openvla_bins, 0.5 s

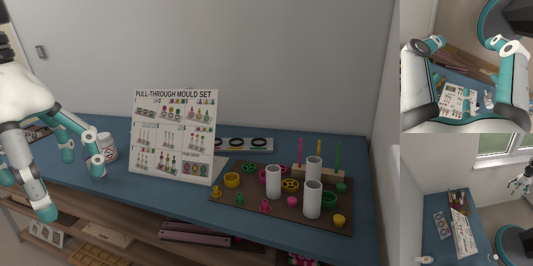R -204 63 328, 14 90 42, -56 -28 78, 120, tips 0 -71 147, 63 -21 147, 39 54 147, -39 54 147, -63 -21 147. Base. Camera 495, -13 -90 -42

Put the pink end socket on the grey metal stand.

98 71 177 132 158 143 161 128 130 128 128 128 127 128 128 127 128 128 127 128 128 127 128 128 128
